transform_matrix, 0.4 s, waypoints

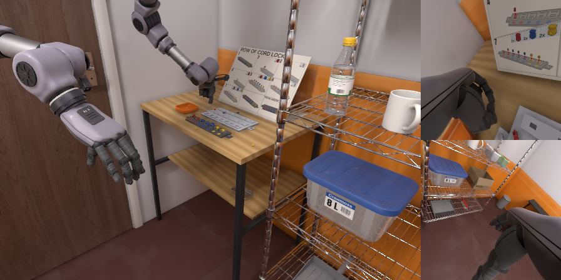R 167 -270 969, 0 0 -100, 100 0 0, 96, tips 15 -12 123, 26 105 124, 5 106 125, -16 106 122, -40 102 103. L 79 553 824, 0 0 -100, 43 -90 0, 0, tips 15 -38 109, 21 -51 110, 5 -43 68, -11 -40 60, -27 -38 55. Base. Camera 524 -649 1273, -31 83 -45, 94 34 -1
right matrix: 0.001 1.000 0.000 0.167 1.000 -0.001 0.001 -0.270 0.001 0.000 -1.000 0.969; gripper: 0.096; thumb: 0.015 -0.012 0.123; index: 0.026 0.105 0.124; middle: 0.005 0.106 0.125; ring: -0.016 0.106 0.122; little: -0.040 0.102 0.103
left matrix: 0.903 0.429 0.002 0.079 0.429 -0.903 0.000 0.553 0.002 0.001 -1.000 0.824; gripper: 0.000; thumb: 0.015 -0.038 0.109; index: 0.021 -0.051 0.110; middle: 0.005 -0.043 0.068; ring: -0.011 -0.040 0.060; little: -0.027 -0.038 0.055
base: 0.000 0.000 0.000

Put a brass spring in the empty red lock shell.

right matrix: 0.001 1.000 -0.001 0.167 1.000 -0.001 0.000 -0.271 0.000 -0.001 -1.000 0.969
left matrix: 0.854 0.521 -0.005 0.082 0.521 -0.854 -0.003 0.471 -0.006 0.000 -1.000 0.849; thumb: 0.016 -0.043 0.107; index: 0.021 -0.047 0.108; middle: 0.005 -0.044 0.066; ring: -0.011 -0.041 0.059; little: -0.027 -0.039 0.054
